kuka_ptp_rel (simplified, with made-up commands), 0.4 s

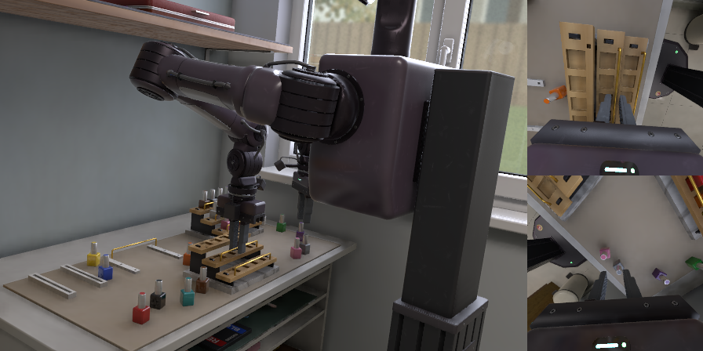R joints 110 59 -123 123 -71 0 -90, 387 -249 117, 0 0 -100, 87 -48 0, 29. L joints 98 15 -114 109 -67 1 -80, 379 20 83, 0 0 -100, -99 -14 0, 14. Torso joints 744. Base. Camera -401 857 470, 64 -75 -18, -74 -66 9

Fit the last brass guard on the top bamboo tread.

R: PTP_REL {A1 -0.05, A2 0.03, A3 -0.04, A4 0.06, A5 0.06, A6 -0.11, A7 0.03}
L: PTP_REL {A1 0.76, A2 -0.02, A3 0.19, A4 0.44, A5 -0.13, A6 0.61, A7 0.45}
